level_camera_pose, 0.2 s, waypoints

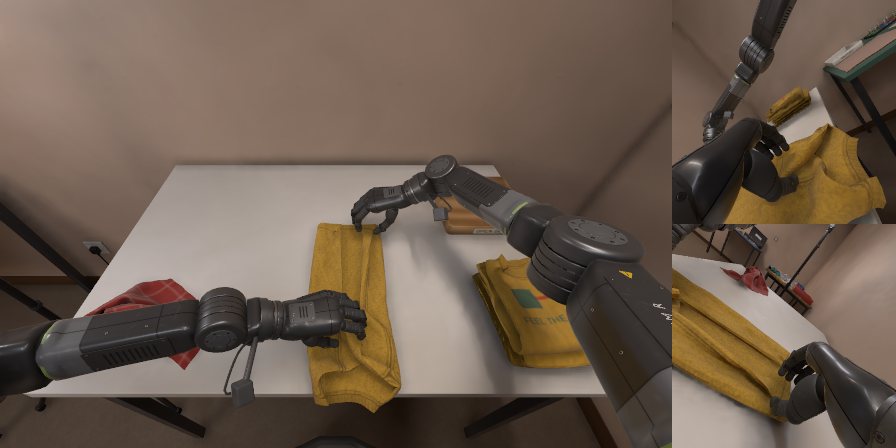R 83 533 499, -28 96 1, -96 -28 4, 32, tips 15 23 124, 21 70 125, 4 70 125, -12 71 122, -27 73 109. L 18 519 212, 48 87 9, -86 49 -17, 37, tips 15 -21 124, 21 -73 125, 4 -73 125, -13 -73 122, -27 -75 109. Base. Head 0 42. Camera 1349, 0 72 69, 100 0 0
R521633375472596501404472504032t500500500i500500500m500500500r500500500l500500500 L505630303548587509414549483037t500500500i500500500m500500500r500500500l500500500 B500500500 E500500

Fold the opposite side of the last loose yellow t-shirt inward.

R520629374470595502405470507032r500500499 L502627303543590509412544482036r500499500 E499500
